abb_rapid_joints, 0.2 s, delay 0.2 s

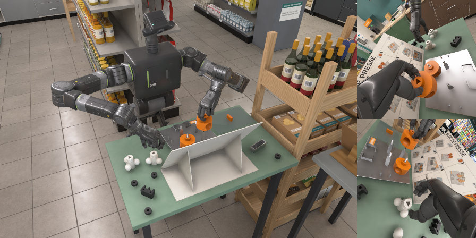R joints 118 62 -115 109 112 -48 -21, 458 -210 111, 0 0 -100, 50 87 0, 48, tips 15 16 124, 24 78 125, 6 78 125, -10 40 66, -21 39 59. L joints 74 34 -45 109 82 -90 2, 449 79 174, 0 0 -100, -44 90 0, 25, tips 16 -27 124, 24 -69 125, 6 -66 125, -10 -43 56, -22 -41 51. Torso joints 258. Base. Camera 1319 -508 992, -70 35 -63, 46 89 -1
T_ROB_R: MoveAbsJ [118.1,62.0,-114.6,109.3,112.3,-48.2,-21.3], vmax, fine, tool0;
T_ROB_R: g_MoveTo 47.6;
T_ROB_R: Set_thumb [14.7,15.7,124.3];
T_ROB_R: Set_index [23.7,78.4,125.1];
T_ROB_R: Set_middle [6.4,78.2,124.9];
T_ROB_R: Set_ring [-9.7,40.5,66.5];
T_ROB_R: Set_little [-21.1,39.2,59.3];
T_ROB_L: MoveAbsJ [73.6,34.2,-44.5,109.2,81.8,-89.7,1.5], vmax, fine, tool0;
T_ROB_L: g_MoveTo 25.4;
T_ROB_L: Set_thumb [15.7,-27.1,124.2];
T_ROB_L: Set_index [23.7,-68.6,125.4];
T_ROB_L: Set_middle [6.1,-66.4,124.7];
T_ROB_L: Set_ring [-10.4,-42.6,56.0];
T_ROB_L: Set_little [-21.8,-41.5,51.0];
Set_torso [258.1];
Set_base [0.0,0.0,0.0];

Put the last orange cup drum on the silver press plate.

T_ROB_R: MoveAbsJ [118.1,61.9,-114.7,109.4,112.1,-48.1,-21.2], vmax, fine, tool0;
T_ROB_R: g_MoveTo 47.4;
T_ROB_R: Set_thumb [14.8,15.5,124.3];
T_ROB_R: Set_index [23.7,78.8,125.1];
T_ROB_R: Set_ring [-9.7,40.6,66.5];
T_ROB_R: Set_little [-21.3,39.6,59.0];
T_ROB_L: MoveAbsJ [72.6,33.6,-45.0,109.2,81.8,-88.8,-0.1], vmax, fine, tool0;
T_ROB_L: g_MoveTo 10.5;
T_ROB_L: Set_thumb [15.5,-31.4,123.7];
T_ROB_L: Set_index [23.6,-65.7,124.5];
T_ROB_L: Set_middle [6.1,-64.4,123.9];
T_ROB_L: Set_ring [-10.4,-42.6,57.5];
T_ROB_L: Set_little [-21.3,-41.0,52.5];
